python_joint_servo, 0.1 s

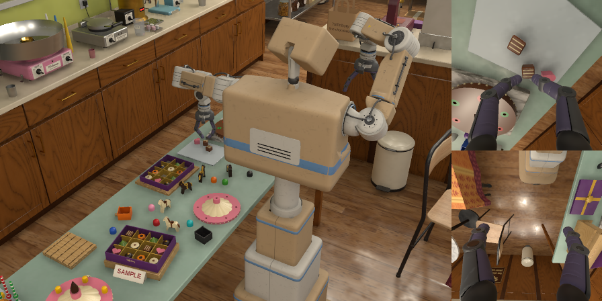R joints 138 7 -112 82 -84 48 68, 385 -139 426, 0 0 -100, 0 100 0, 126, tips 0 -74 146, 0 74 147. L joints 66 73 -90 73 -66 0 31, 307 581 60, 0 0 -100, -51 86 0, 16, tips 0 17 146, 0 -16 147. Torso joints 631. Base. Camera -1415 -617 1298, 71 45 -54, 52 -85 -3
right.servo_j([2.400, 0.129, -1.957, 1.435, -1.469, 0.840, 1.184])
right.gripper.move(0.126)
right.move_thumb(0.000, -0.074, 0.146)
right.move_index(0.000, 0.074, 0.147)
left.servo_j([1.156, 1.276, -1.575, 1.273, -1.146, 0.003, 0.533])
left.gripper.move(0.016)
left.move_thumb(0.000, 0.017, 0.146)
left.move_index(0.000, -0.016, 0.147)
torso.move(0.631)
base.move(0.000, 0.000, 0.000)

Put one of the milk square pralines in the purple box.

left.servo_j([1.149, 1.272, -1.576, 1.266, -1.138, 0.006, 0.539])
left.gripper.move(0.017)
left.move_index(0.000, -0.016, 0.146)
